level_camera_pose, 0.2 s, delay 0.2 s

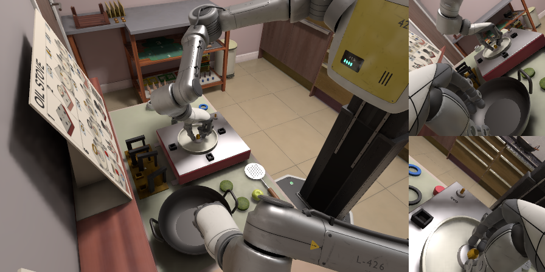R -16 612 639, 0 100 -1, 86 0 50, 21, tips 15 32 134, 25 69 135, 6 68 135, -11 44 71. L 28 541 246, -9 98 19, 42 20 -88, 26, tips 15 -30 134, 25 -71 135, 7 -72 135, -11 -43 71. Base. Camera 699, 1 69 72, 100 -1 0
R496653410500600499586500550021t500500500i500500500m500500500r500500500 L507635311491598519542520412026t500500500i500500500m500500500r500500500 B500500500

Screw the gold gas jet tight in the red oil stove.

R496653410500600500586500550007t501507500i500493500m500491500r500500499 L507635311491598518542520412026
